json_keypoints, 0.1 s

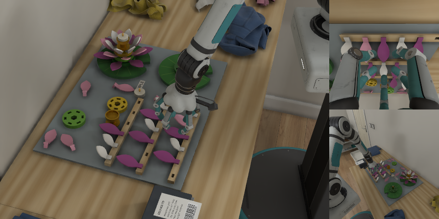R 535 192 92, 19 -6 -98, 92 35 15, 55, tips 0 -43 147, 41 -13 147, 16 22 147, -21 30 147, -25 -9 147. Base. Camera 556 1301 1246, 0 -71 -71, -100 -3 3
{"arm": {"points": [512.5, 198.7, 209.6, 500.2, 178.7, 86.1, 569.3, 204.7, 97.6], "thumb": [0.0, -42.6, 147.1], "index": [40.9, -12.9, 146.6], "middle": [15.9, 21.7, 146.8], "ring": [-21.4, 29.5, 146.5], "little": [-25.3, -8.5, 146.9]}, "base": [0.0, 0.0, 0.000]}

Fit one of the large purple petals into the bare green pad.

{"arm": {"points": [513.2, 198.2, 190.5, 501.2, 178.6, 66.9, 570.2, 204.5, 78.6], "thumb": [0.0, -42.5, 147.0], "index": [41.0, -12.9, 146.5], "middle": [16.2, 21.9, 147.2], "ring": [-21.3, 29.5, 146.5], "little": [-25.8, -8.4, 147.2]}}
